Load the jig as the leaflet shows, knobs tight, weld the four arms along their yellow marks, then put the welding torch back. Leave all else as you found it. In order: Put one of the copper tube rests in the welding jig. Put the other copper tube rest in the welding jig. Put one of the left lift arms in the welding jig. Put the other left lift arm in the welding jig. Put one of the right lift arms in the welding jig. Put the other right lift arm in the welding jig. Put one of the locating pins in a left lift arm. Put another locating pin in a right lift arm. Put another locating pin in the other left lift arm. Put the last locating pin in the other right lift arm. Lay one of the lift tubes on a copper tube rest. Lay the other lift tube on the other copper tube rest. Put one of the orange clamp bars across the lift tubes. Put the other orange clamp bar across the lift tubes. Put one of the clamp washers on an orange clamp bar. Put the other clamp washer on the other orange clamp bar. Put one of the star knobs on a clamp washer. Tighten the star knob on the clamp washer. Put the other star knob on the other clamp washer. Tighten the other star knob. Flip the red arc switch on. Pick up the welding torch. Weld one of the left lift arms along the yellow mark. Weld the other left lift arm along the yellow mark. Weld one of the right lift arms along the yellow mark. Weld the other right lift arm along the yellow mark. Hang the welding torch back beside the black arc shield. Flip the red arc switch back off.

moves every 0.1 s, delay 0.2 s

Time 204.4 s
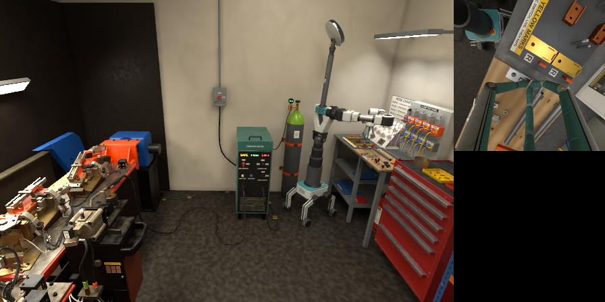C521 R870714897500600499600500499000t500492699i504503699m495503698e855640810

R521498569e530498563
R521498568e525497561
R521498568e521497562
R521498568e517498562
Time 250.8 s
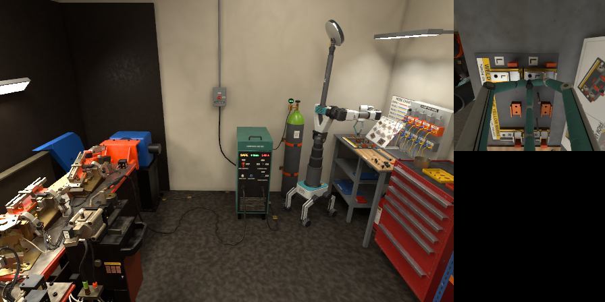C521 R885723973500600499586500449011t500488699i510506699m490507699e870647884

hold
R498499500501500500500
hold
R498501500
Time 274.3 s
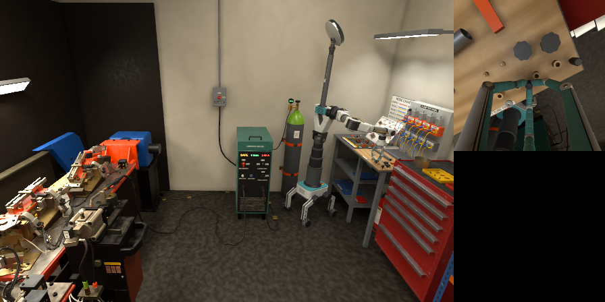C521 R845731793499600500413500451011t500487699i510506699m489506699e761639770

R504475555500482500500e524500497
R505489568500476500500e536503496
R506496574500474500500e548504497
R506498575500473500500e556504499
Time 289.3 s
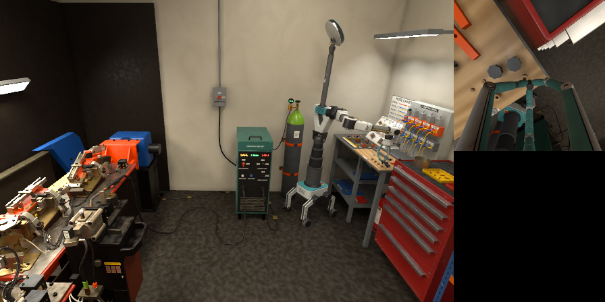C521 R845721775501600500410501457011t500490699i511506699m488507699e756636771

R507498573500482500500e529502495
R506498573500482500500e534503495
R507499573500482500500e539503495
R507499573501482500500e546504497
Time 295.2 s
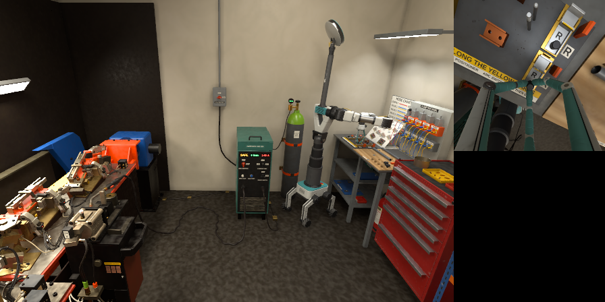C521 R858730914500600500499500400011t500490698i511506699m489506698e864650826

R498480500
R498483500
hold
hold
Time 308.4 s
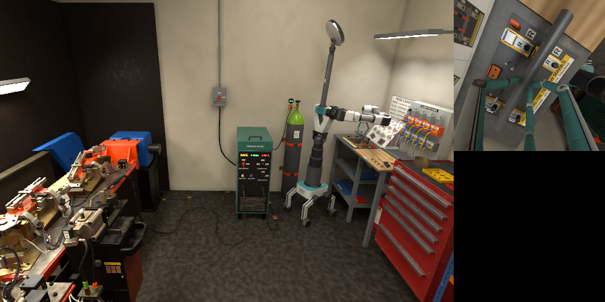C521 R871716936500600500400500501013t500471699i503503699m496504698e871650850

hold
hold
R498498501
hold
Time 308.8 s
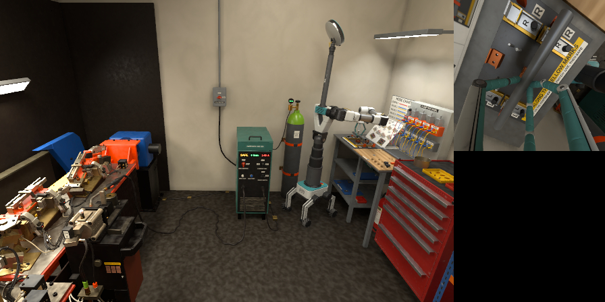C521 R870720943500600500400500501013t500471699i503503699m496504698e871652855

R499504501
R499514500502500500500
R499521500
R499521499
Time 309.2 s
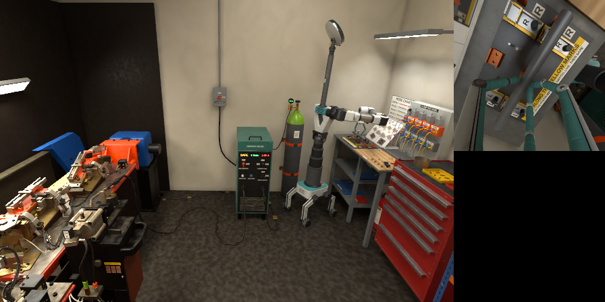C521 R870721944500600500400500501013t500471699i503503699m496504698e871653855

R498517500
R498515500
R498512500
hold
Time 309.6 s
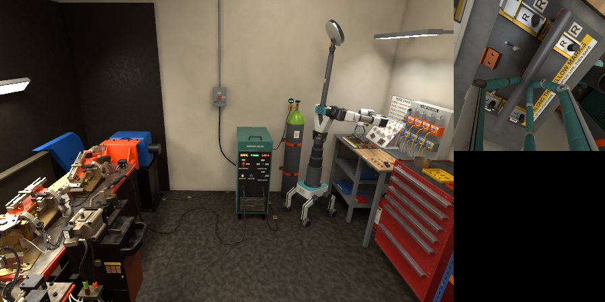C521 R870728943500600502400500501013t500471699i503503699m496504698e871656853

hold
hold
hold
hold
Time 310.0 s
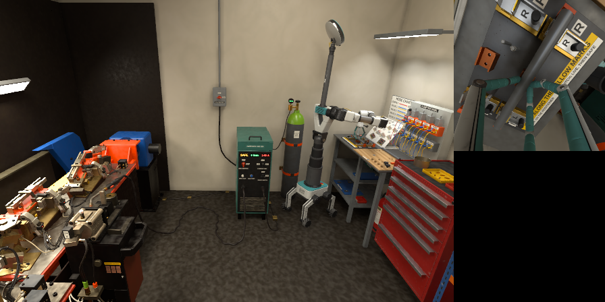C521 R870730943500600502400500501013t500471699i503503699m496504698e871657853

R499500501t500512497i487491494m513492494
Rt500501500i500500501m501500500
Rt500499500i501500500m499500500
Rt500499500i502501500m499501500
Rt500499500i502501500m499501500
Rt500498500i503501500m499501499
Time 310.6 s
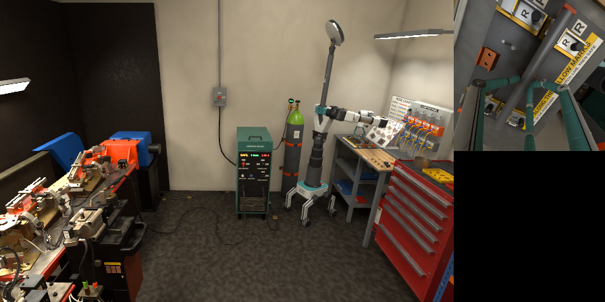C521 R870730944500600502400500501017t500469699i504504699m493505699e871657854

Rt500492500i513507500m489506500
Rt500487500i526514500m480511500
Rt500491500i530516500m482510501
Rt500498500i518509500
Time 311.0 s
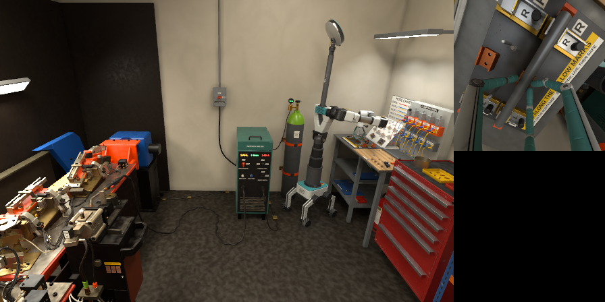C521 R870731944500600502400500501041t500460699i517511699m482511699e871657854

Rt500502500i502500500m496502500
Rt500504500i495497501
Rt500504500i495497501m499500500
Rt500504500
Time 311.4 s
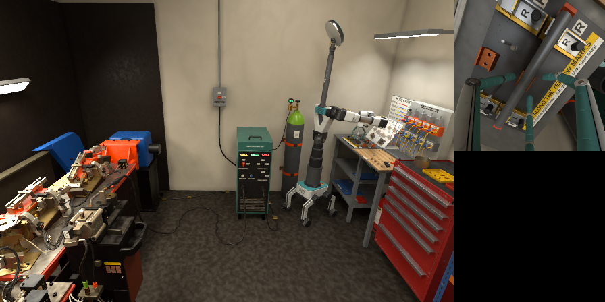C521 R870731943500600502400500501061t500459699i532518699m471517699e871657853

Rt500504500
Rt500504500
Rt500503500
hold
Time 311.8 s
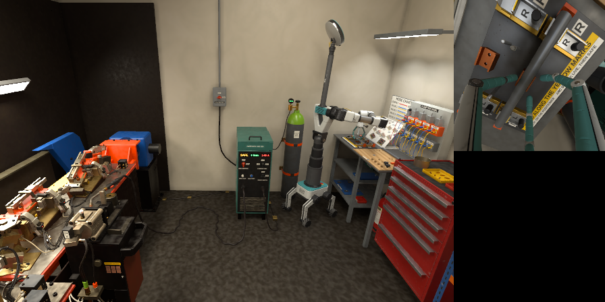C521 R870731943500600502400500501055t500465699i529517700m471517699e871657853

hold
R499500500
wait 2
R499481497t500499500i501501500m499501500
R500464493500497499500
R502452482500484498500
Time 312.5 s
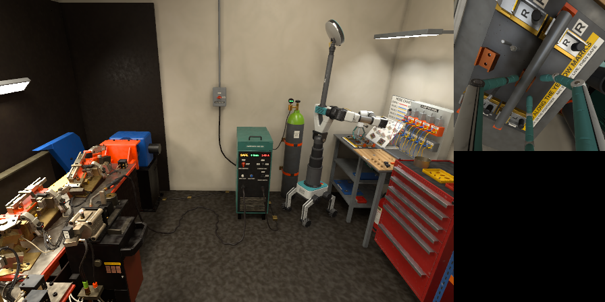C521 R870731943500600502400500501054t500466699i529517700m471517699e871657853

R504455470499468497500
R506468457498455496500
R508481448498448495500
R509490443497446495500e484489441
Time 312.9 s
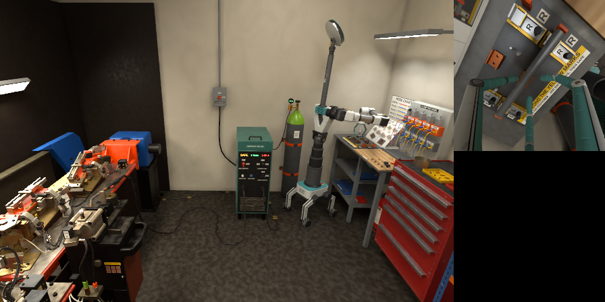C521 R871718937502600502402502481056t500465699i530517699m470518699e870650846

R510496441497446495500e480490440
R510498440495446495500e477491440
R510499440495446495500e473493440
R510499440494445495500e470493442
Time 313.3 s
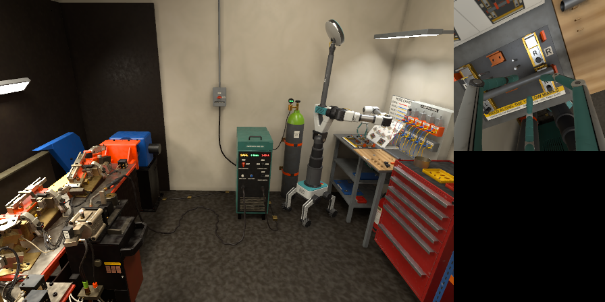C521 R875715919506600502429506430056t500465699i530517699m470518699e865647827

R510499440494445495500
R509499439493445495500
R509499439492446495500
R510499439491446495500
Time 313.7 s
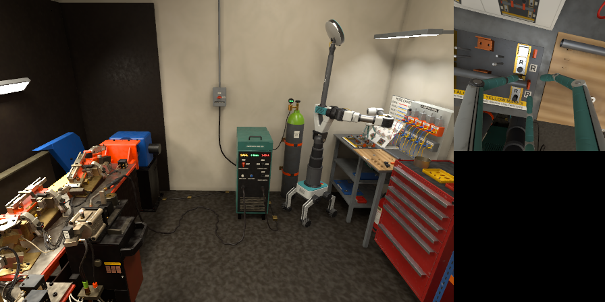C521 R879715900511599501481504402056t500465699i530517699m470518699e855645809

R510499440491446495500
R510499440490446496500
R510499440490446496500
R510499439489447496500
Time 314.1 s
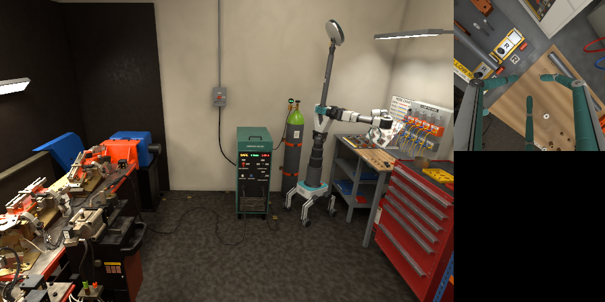C521 R883715880516599501539494408056t500465699i530517699m470518699e841643794

R510499440488447495500
R513499443488447495500
R518499450488448496500
R530499463489456497500
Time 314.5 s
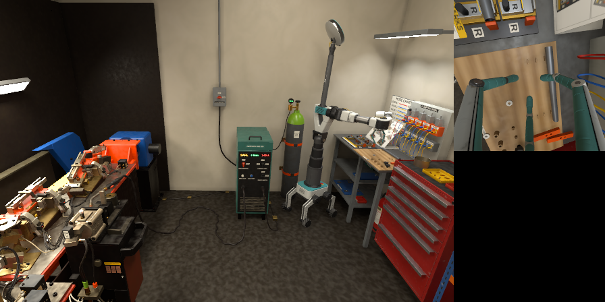C521 R887715861520598500583483446056t500465699i530517699m470518699e826641782

R541499476491466497500
R552498488494480498500
R554499495
R540499498
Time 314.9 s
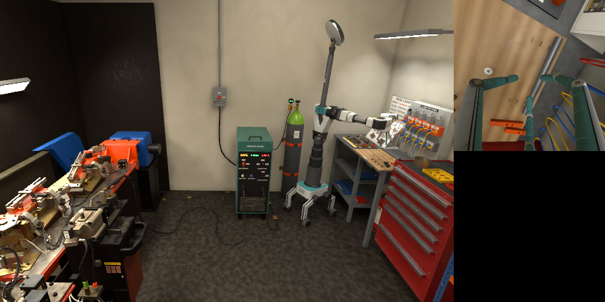C521 R897715849524597500597476492056t500465699i530517699m470518699e824641781

R522499500
hold
hold
R499498501
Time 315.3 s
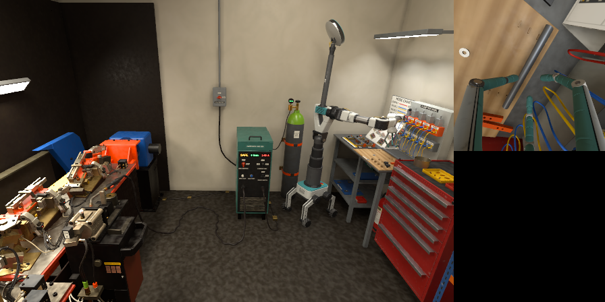C521 R910715847524597499597476497056t500465699i530517699m470518699e829642785

hold
hold
R501514500500499500500
R503530500
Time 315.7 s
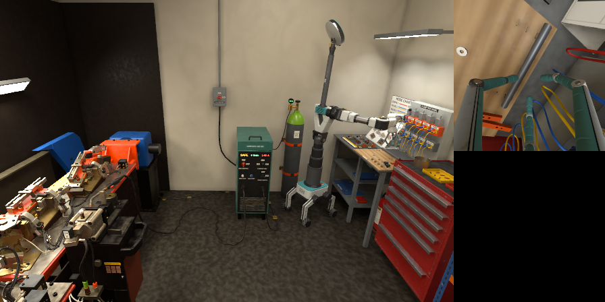C521 R910715848524597499597476497056t500465699i530517699m470518699e830642785

R504544500
R505546500500499499500
R502540500
R501530499
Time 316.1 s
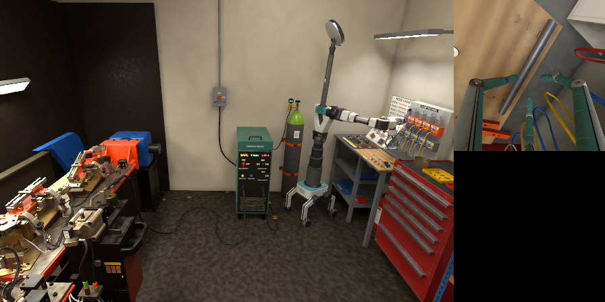C521 R911726848524597499597476498056t500465699i530517699m470518699e831644786

R499518500
hold
hold
hold
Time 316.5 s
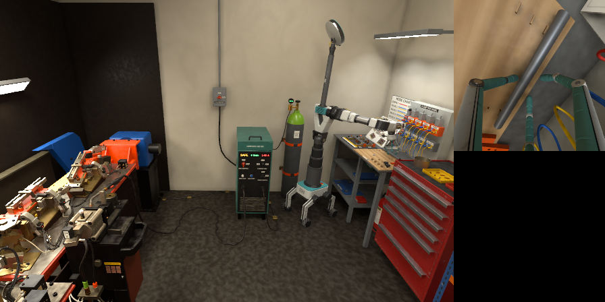C521 R912735847525597499597475498056t500465699i530517699m470518699e832645786

hold
Rt500505500i496497500m504497500
hold
Rt500505500i496497500m504497500
Rt500499500i496498500m504498500
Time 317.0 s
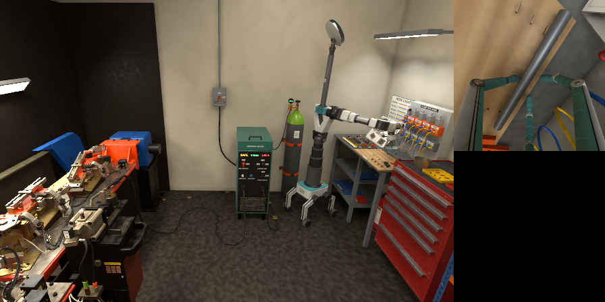C521 R912735847525597500597475498051t500468699i528516700m472516699e832645786

Ri496498500m504498500
Ri496498500m504498500
Ri496498500m504498500
Ri496498500m504498500
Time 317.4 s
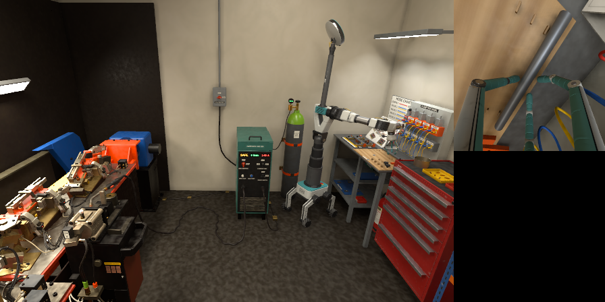C521 R912735847525597500597475498042t500468699i522513699m478513699e832645786

Ri496498500m504498500
Ri496498500m504498500
Ri496498500m504498500
Ri496498500m504498500
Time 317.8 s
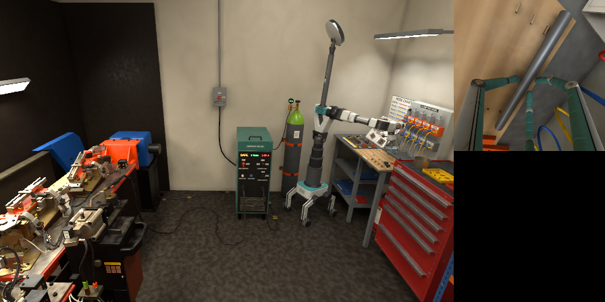C521 R912735847525597500597475498035t500468699i517510699m483510699e832645786

Ri496498500m504498500
Ri496497500m503498500
Ri496497500m503497500
Ri496497500m503498500
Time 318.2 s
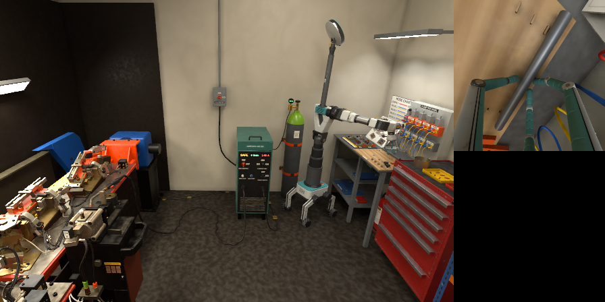C521 R912735847525597500597475498027t500468699i512507699m488507699e832645786

Ri496497500m504498500
Ri496498500m504498500
Ri495498500m504498500
Ri500500499m504498500
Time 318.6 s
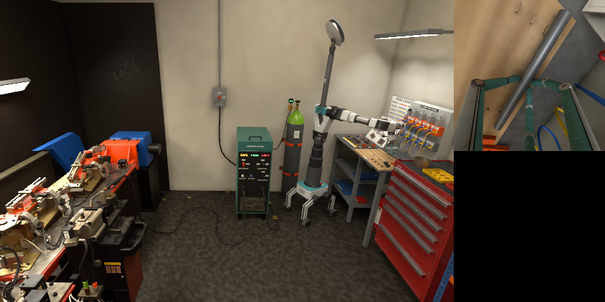C521 R912735847525597500597475498020t500468699i507504700m492505699e832645786

Ri502500500m504497500
Ri498498500m501499500
Rt500509498i487492495m510494495
Rt500518495i478487489m519488489
Rt500523493i473484485m526484485
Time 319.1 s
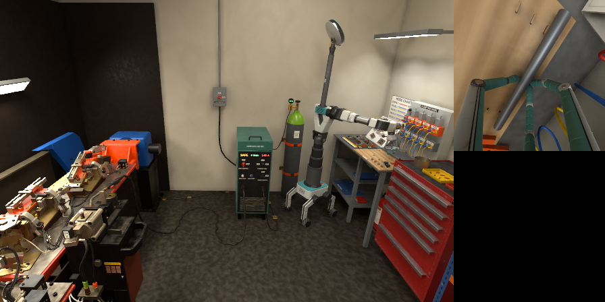C521 R912735847525597500597475498017t500468699i506504700m495504700e832645786

Rm525485486
hold
Rt500521495
hold
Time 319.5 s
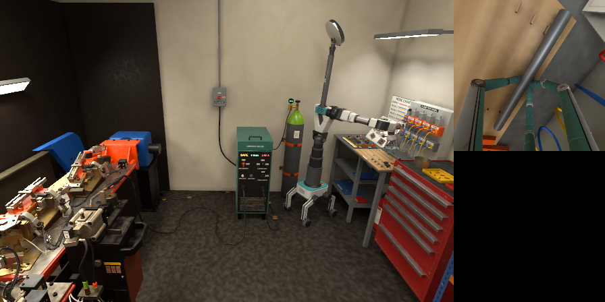C521 R912735847525597500597475498013t500471698i504503699m496503699e832645786

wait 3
R499497501
hold
hold
R490480501
R479464501
R460457501
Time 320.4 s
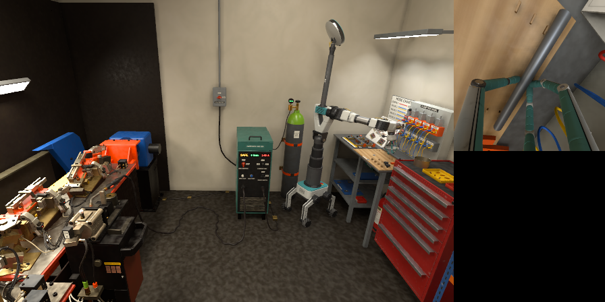C521 R912735847525597500597475498013t500471698i504503699m496503699e832645786

R445460502
R442464507500500501500e470492482
R449465515500500502500e482496489
R469471533500500504500e509502505
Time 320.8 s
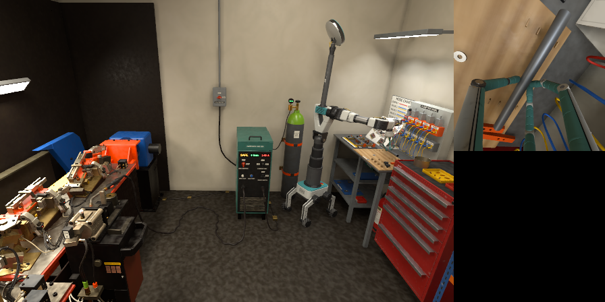C521 R903724847526597500597474498013t500471698i504503699m496503699e825642782

R488478551500500505500i474484486e537506522
R502488566500500506500e557507536
R508494573500500507500e563508547
R509496575500500506500e562506553
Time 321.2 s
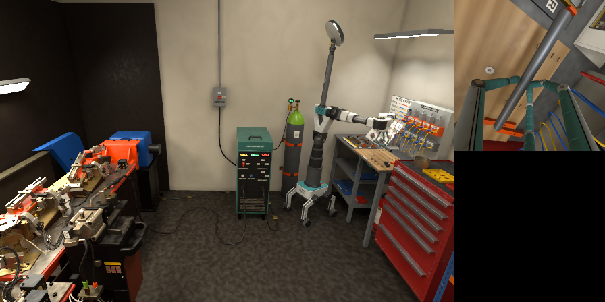C521 R891715858522597500597478498013t500471698i504503699m496503699e830642785

R509496576500500506500e558504556
R509497576500500506500
R509497576500500506500
R509498576500500506500
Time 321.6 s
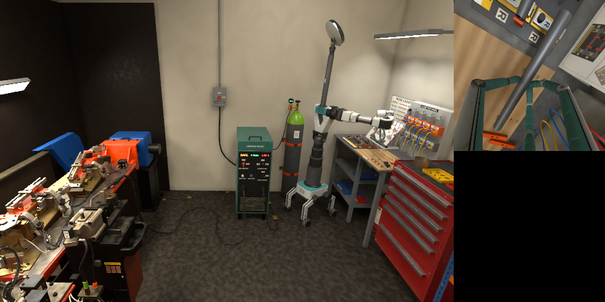C521 R894714882515599500599485498013t500471698i504503699m496503699e850644803

R508498576501500506500
R508498576501500505500
R509498576501500505500
R509497576501500505500
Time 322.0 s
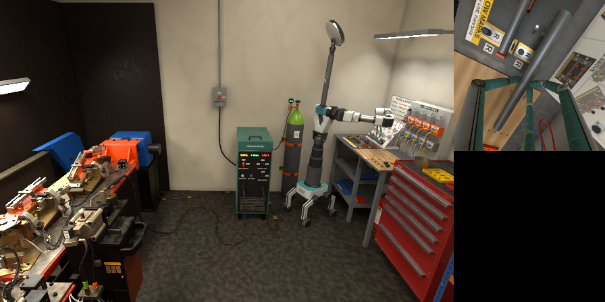C521 R897714906508600500600492498013t500471698i504503699m496503699e864645825

R509499575500499505500
R507510570500499504500
R506520561
R503520541
